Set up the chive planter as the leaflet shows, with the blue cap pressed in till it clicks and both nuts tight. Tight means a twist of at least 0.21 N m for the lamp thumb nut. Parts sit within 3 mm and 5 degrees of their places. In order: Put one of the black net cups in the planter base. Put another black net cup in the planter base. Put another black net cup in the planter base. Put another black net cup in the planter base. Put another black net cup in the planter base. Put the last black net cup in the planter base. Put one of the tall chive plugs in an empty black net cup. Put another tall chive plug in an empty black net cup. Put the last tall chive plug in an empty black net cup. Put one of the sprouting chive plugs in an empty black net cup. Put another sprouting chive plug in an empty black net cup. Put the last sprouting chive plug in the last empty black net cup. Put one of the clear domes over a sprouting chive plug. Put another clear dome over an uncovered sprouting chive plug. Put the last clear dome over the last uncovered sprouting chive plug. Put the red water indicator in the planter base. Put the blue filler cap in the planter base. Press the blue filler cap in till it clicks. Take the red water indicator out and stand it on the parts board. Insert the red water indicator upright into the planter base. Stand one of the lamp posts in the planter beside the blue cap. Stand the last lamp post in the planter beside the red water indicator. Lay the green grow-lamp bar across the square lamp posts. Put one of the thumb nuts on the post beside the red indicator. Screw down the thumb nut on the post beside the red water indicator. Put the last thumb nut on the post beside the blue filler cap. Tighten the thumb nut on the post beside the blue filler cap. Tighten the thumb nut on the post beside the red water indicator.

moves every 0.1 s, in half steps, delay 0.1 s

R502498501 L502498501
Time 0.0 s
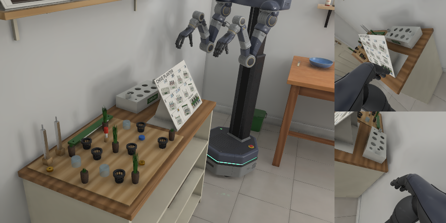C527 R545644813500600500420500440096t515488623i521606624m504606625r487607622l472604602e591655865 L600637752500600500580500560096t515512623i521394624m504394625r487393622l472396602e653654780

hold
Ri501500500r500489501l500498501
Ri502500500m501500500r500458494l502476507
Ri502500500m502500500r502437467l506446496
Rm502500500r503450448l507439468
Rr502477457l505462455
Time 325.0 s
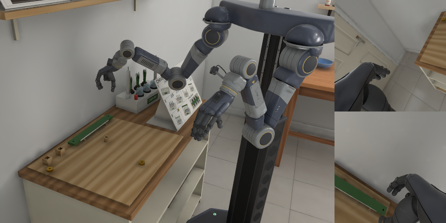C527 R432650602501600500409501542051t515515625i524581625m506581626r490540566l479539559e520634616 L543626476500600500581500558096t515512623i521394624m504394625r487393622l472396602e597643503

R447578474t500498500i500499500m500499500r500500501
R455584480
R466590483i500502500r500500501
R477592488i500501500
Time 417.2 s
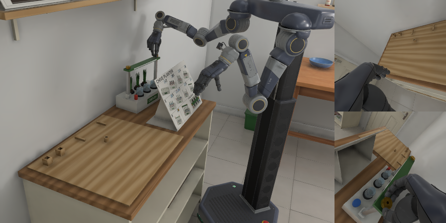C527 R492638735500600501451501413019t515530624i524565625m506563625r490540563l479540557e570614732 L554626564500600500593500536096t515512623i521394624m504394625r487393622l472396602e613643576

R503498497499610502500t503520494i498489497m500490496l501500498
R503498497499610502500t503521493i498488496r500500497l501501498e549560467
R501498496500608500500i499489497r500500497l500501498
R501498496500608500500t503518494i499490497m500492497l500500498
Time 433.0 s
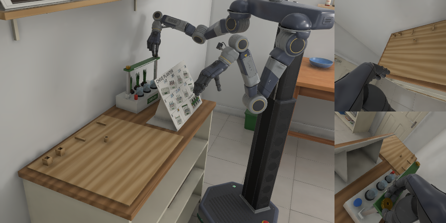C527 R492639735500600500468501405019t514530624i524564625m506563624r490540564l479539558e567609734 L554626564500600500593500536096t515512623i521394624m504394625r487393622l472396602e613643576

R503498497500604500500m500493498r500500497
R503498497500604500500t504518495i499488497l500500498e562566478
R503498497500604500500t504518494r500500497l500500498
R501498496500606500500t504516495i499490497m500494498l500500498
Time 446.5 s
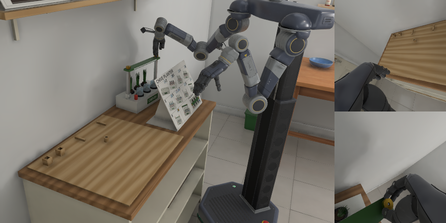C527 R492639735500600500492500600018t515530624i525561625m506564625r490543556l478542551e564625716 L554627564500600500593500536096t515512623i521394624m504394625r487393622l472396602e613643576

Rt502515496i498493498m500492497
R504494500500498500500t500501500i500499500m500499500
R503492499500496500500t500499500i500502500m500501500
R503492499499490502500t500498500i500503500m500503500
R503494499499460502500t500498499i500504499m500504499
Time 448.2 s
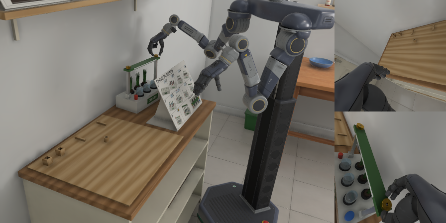C527 R492638735500600500403500476031t515524624i524570625m506570625r490540566l479539560e582625729 L554626564500600500593500536096t515512623i521394624m504394625r487393622l472396602e613643576

hold
Rt500504500i500497500m500496500
R504502501t500505500i500496500m500495500
R504504501t500505500i500496500m500495500
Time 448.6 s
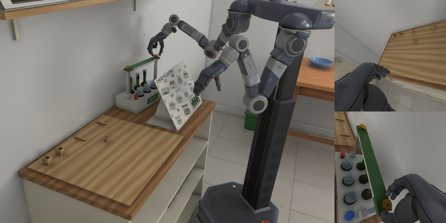C527 R493638735500600500403500475028t515526624i524568625m506568625r490540566l479539560e582625729 L554626563500600500593500536096t515512623i521394624m504394625r487393622l472396602e613643576

R504504500t500504500i500496500m500495500
Rt500499500i500496500m500499500
Ri500496500m500501500
Rt500506499i500499500m500497499
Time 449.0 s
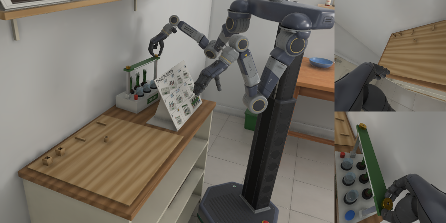C527 R493639735500600500403500476023t516527625i524564625m506565626r490540566l479539560e583625729 L554626564500600500593500536096t515512623i521394624m504394625r487393622l472396602e613643576

Rt501518495i499495498m500491497r500500498l500501498
R502498501500504500500t501519495i499494498r500500497l501500497
R503498499500522500500t501520494i499492497m499490496l501500497e507504498
R503498499500540500500t501520493i498491497m499489495r500500497l501500497
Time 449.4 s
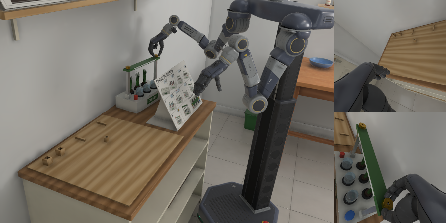C527 R493639735500600500402500479020t516530624i524564625m507565626r490540564l479539557e583626728 L554626564500600500593500536096t515512623i521394624m504394625r487393622l472396602e613643576

R504498500500534500500r500500497
R504498500500524500500t504521493i498491497m499487495l500500498
R504496500500532500500t505523492i499490497m499485494r500500497l500500498
R504496501500546500500t506526490i498488496m499484493l500500498
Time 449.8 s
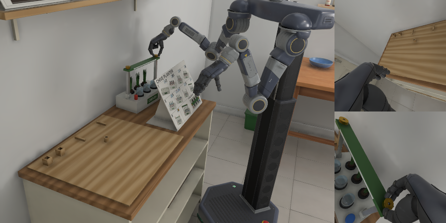C527 R493639735500600500400500504019t513531624i523563625m506565625r491540561l479539555e584628726 L554627563500600500593500536096t515512623i521394624m504394625r487393622l472396602e613643576

R504498501502554501500t506527489m500483493r500501497l500501498
R504496500502550501500i498488496l500501498
R504496500500532500500m499483493
Rr499501499l500501499
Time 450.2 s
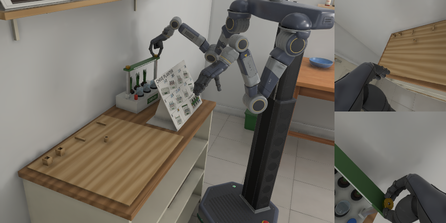C527 R493639735500600500408500539018t513531624i524562625m507566626r491541558l479540552e582630723 L554627563500600500593500536096t515512623i521394624m504394625r487393622l472396602e613643576

hold
hold
R506496502500502500500t508527489m499482492r500501499l500501499
R506498502500508500500
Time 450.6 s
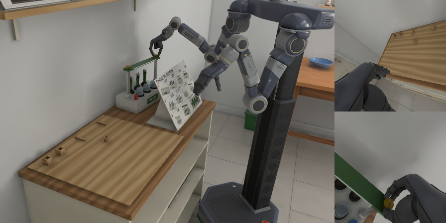C527 R493639735500600500409500541018t513531624i524562625m506566626r490542557l478541551e582630722 L554627563500600500593500536096t515512623i521394624m504394625r487393622l472396602e613643576

R504498501500526500500e489496500
R504496501501546498500
R504496501501554498500
R506498502500552500500
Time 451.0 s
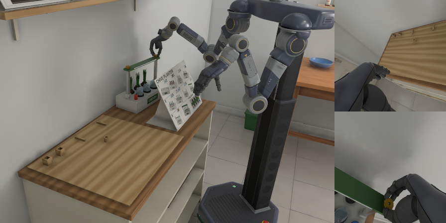C527 R492639734500600500424500565018t513531624i524562625m506566626r490542556l478542551e579630721 L554627563500600500593500536096t515512623i521394624m504394625r487393622l472396602e613643576

R506496502500534500500t509527489r500501500
hold
hold
R507498503500516500500
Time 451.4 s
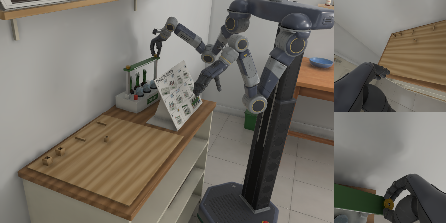C527 R492639734500600500434500575018t513531624i524561624m506566626r490543556l478542551e576630720 L554627563500600500593500536096t515512623i521394624m504394625r487393622l472396602e613643576

R506498502500532500500
R506496502500538500500
R504496501501534498500e475488499
R504496501501522498500t511528489
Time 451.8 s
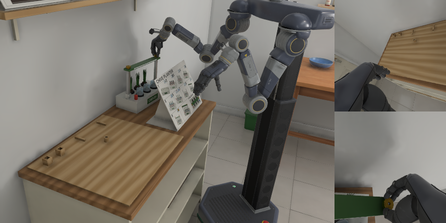C527 R492639734500600500454500589017t512531624i525561624m506565626r490543556l478542551e572629719 L554627563500600500593500536096t515512623i521394624m504394625r487393622l472396602e613643576

hold
Rt513527489
hold
R506498502500504500500
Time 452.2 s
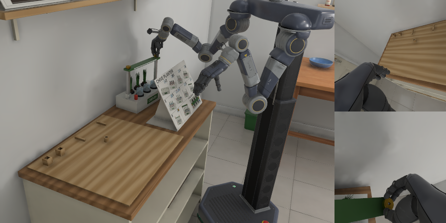C527 R492639734500600500457500590017t512531624i525561624m506565626r490543556l478542551e571628719 L554627563500600500593500536096t515512623i521394624m504394625r487393622l472396602e613643576

R506498502500518500500
R506498502500530500500t514528489i496489496
R506498502500522500500
R506496502500510500500
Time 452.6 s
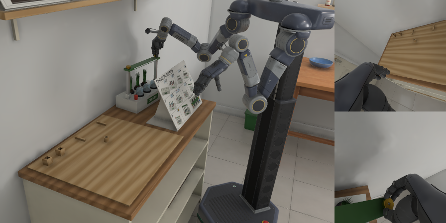C527 R492639734500600500469500595018t513531624i524561624m506565626r490543556l478542551e569627718 L554627563500600500593500536096t515512623i521394624m504394625r487393622l472396602e613643576

hold
hold
Rt507515495i498494498m500491496
Rt500501500i500499500m500500501
Rt500499500i500502500m500501500
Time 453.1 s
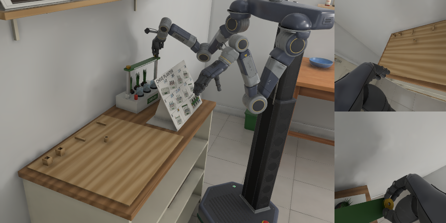C527 R492639734499600500470500595019t513529624i524561625m506566626r490543556l478542551e569627718 L554627563500600500593500536096t515512623i521394624m504394625r487393622l472396602e613643576

Rt501498500i500503500m500503500
Rt501498500i500504500m500504500
Rt501493500i500508500m500508500r500499502l500499501
Rt501493499i499509500m500505499r500500504l501498505
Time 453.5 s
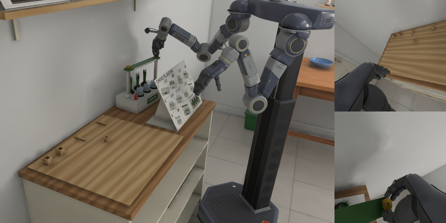C527 R493639735500600500471500596029t513525624i525567625m506570626r490543556l478542551e569627718 L554626564500600500593500536096t515512623i521394624m504394625r487393622l472396602e613643576

Rt502495500i499506500r500499505l500499504
Rt501499500m501500500r500499503l501498504
R503498499r500497504l500499504
Rl500499504
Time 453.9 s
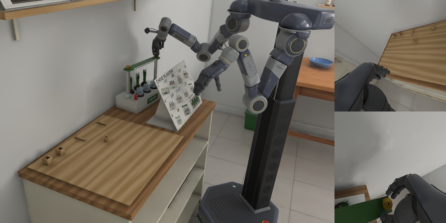C527 R493639735500600500471500596038t515520624i524573625m506573625r490541562l479539556e568627718 L554627563500600500593500536096t515512623i521394624m504394625r487393622l472396602e613643576

Rr500499503
R503496499r500500502
R503494499r500500502l501500501
R503484499
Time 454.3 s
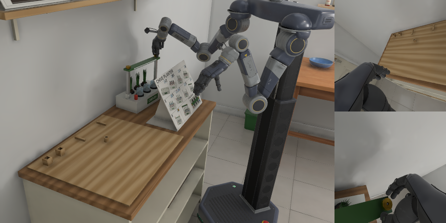C527 R493638735500600500471500596037t515521624i524573625m507573626r490540565l478539559e568627718 L554626564500600500593500536096t515512623i521394624m504394625r487393622l472396602e613643576

R503468497
R503468497500478500500
R504484500500436500500e536504522
R504496500500408500500e558512528
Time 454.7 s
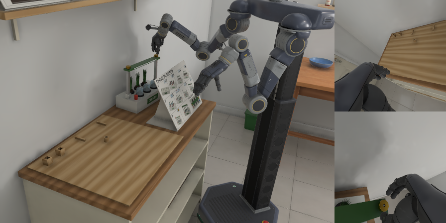C527 R492634735500600500450500587037t515521624i524573625m507573626r490540566l479539560e571626721 L554627563500600500593500536096t515512623i521394624m504394625r487393622l472396602e613643576

R504498500500400500500
R504498500500400500500
R503498499499400502500
R501498498499422502500
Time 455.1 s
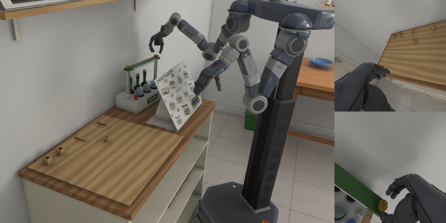C527 R493634735501600500404501529037t515521624i524573625m507573626r490540566l479539560e581627726 L554626564500600500593500536096t515512623i521394624m504394625r487393622l472396602e613643576

R503496499499464502500
hold
hold
hold
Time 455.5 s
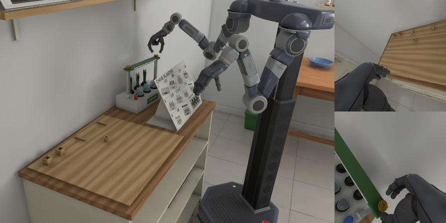C527 R493633735500600500401500513037t515521624i524573625m507573626r490540566l479539560e581627727 L554626563500600500593500536096t515512623i521394624m504394625r487393622l472396602e613643576

R494488483500494500500e493488508
R482478463500486500500
R471476442500480500500
R461480423500478500500
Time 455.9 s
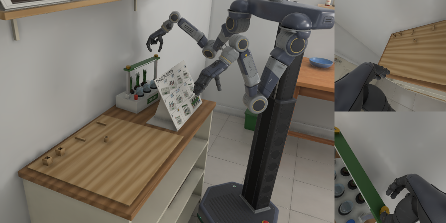C527 R489630728500600500400500504037t515521624i524573625m507573626r490540566l479539560e577623728 L554626564500600500593500536096t515512623i521394624m504394625r487393622l472396602e613643576

R455484415500476500500
R453488414499474502500
R455492415499474502500
R455496415500474500500e453478484
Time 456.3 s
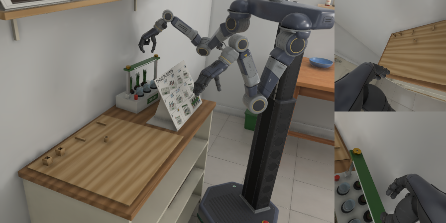C527 R478628709500600500401500484037t515521624i524573625m507573626r490540566l479539560e566619725 L554627563500600500593500536096t515512623i521394624m504394625r487393622l472396602e613643576

R455498415499474502500e451476482
R455500415499474502500e452478475
R455502415500474500500e452478469
R455504415499474502500e451478465
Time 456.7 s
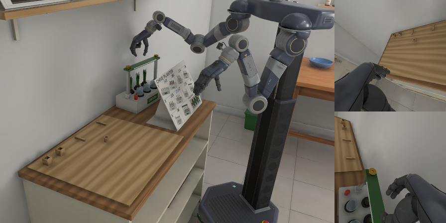C527 R467628690501600500407501464037t515521624i524573625m507573626r490540566l479539560e555614719 L554626564500600500593500536096t515512623i521394624m504394625r487393622l472396602e613643576

R457510415499476502500e455480462
R459514421499476502500e457480460
R468518437499480502500
R479522458499486502500
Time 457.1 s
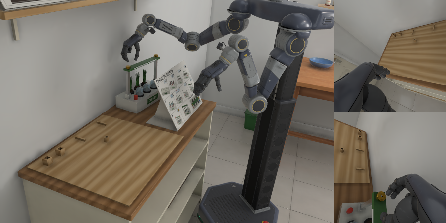C527 R457632673501600500414501448037t515521624i524573625m507573626r490540566l479539560e546610711 L554627563500600500593500536096t515512623i521394624m504394625r487393622l472396602e613643576

R491514479499492502500
hold
hold
hold
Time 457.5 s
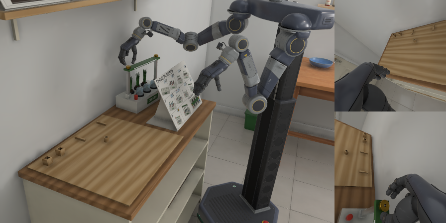C527 R456634671500600500416500445037t515521624i524573625m507573626r490540566l479539560e545610710 L554626564500600500593500536096t515512623i521394624m504394625r487393622l472396602e613643576

R500500500500492500500
R495502502500484500500
hold
R502500501
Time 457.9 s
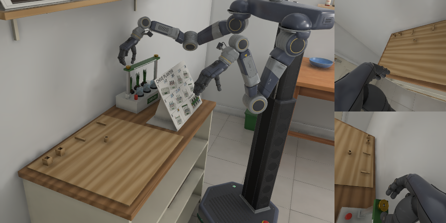C527 R455634671500600500420500439037t515521624i524573625m507573626r490540566l479539560e544608709 L554627563500600500593500536096t515512623i521394624m504394625r487393622l472396602e613643576

R504506500
R504514500
R504516500
R503514499
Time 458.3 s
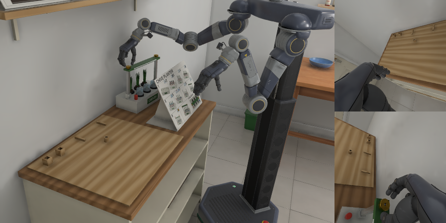C527 R455637671500600500420500440037t515521624i524573625m507573626r490540566l479539560e545610709 L554626564500600500593500536096t515512623i521394624m504394625r487393622l472396602e613643576

R503508499
hold
hold
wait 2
R503500497t500504500i500497500m500495499
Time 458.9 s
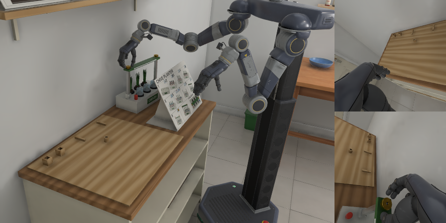C527 R455638671500600500420500440037t515521624i524573625m507573626r490540566l479539560e545610709 L554626564500600500593500536096t515512623i521394624m504394625r487393622l472396602e613643576

R503502497t500505500
R503502497i500497500m500495500
Rt500504500i500497500m500496500
Rt500504500i500497500m500496500
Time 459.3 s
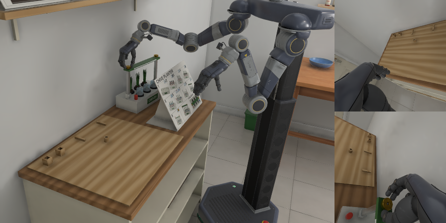C527 R455639671500600500420500440027t515526624i524569625m507567625r490540566l479539560e545611708 L554626564500600500593500536096t515512623i521394624m504394625r487393622l472396602e613643576

Ri500497500m500495500
Rt500501500i500497500m500496500
R503498499t500499500i500497500m500501500
R503498499500506500500i500496501
R503498499500516500500t500506499i500499500m500497499
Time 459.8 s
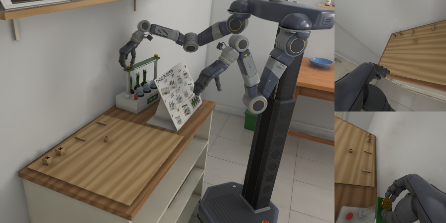C527 R455639671500600500420500440024t515526624i524566625m507565625r490540566l479539560e545611708 L554626564500600500593500536096t515512623i521394624m504394625r487393622l472396602e613643576

R504498500500534500500t502518495i499495498m499491497r500501498l500500498
R504498500502548501500t502519495i499495498m499491497r500500497
R503498499502554501500t502514496l501500497
R501498496499550502500t504516495i499493497m500492497r500500497e500504494
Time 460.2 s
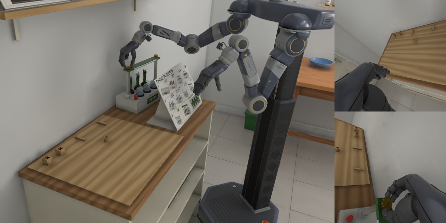C527 R455639671500600500406500465019t513530624i524565625m506562625r490540564l479539558e547614708 L554626564500600500593500536096t515512623i521394624m504394625r487393622l472396602e613643576

R501496496499530502500t506518494i499491497m500491496r500500497l501501497
R503496497500510500500t508522493i498491497m500489496r500500497
Rt509524491i498490497m499488495r500500497l500500498
Rt510527489i498489496m499487494r500500497l500500498
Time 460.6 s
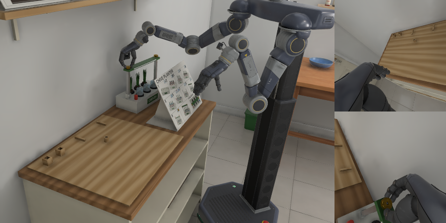C527 R455639671500600500401500483018t511530624i524564624m507562625r491540560l479540555e547614708 L554626564500600500593500536096t515512623i521394624m504394625r487393622l472396602e613643576

R503496497500504500500l500500498
R503496497500518500500r499501498l500501498
R501496496500530500500i498488496
R502496494500524500500
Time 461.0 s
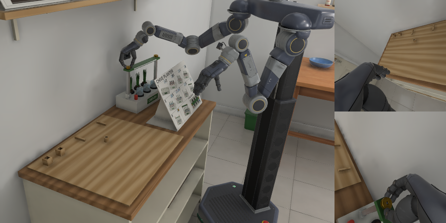C527 R455639672500600500400500492016t510532623i525564624m506562625r490540557l479540552e547615707 L554626564500600500593500536096t515512623i521394624m504394625r487393622l472396602e613643576

Rt513526490i497488496r500502499l500501499
hold
R501496496
R501496496502504501500t515526490m499487494r500501499
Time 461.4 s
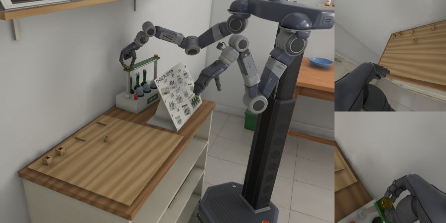C527 R455639671500600500400500499016t509532623i525564624m506562624r490542556l478541551e547615706 L554626564500600500593500536096t515512623i521394624m504394625r487393622l472396602e613643576

R501496496502516501500
R502496494499528502500
R502496494499520502500t516526489i496486495m501490495
R502496494500508500500
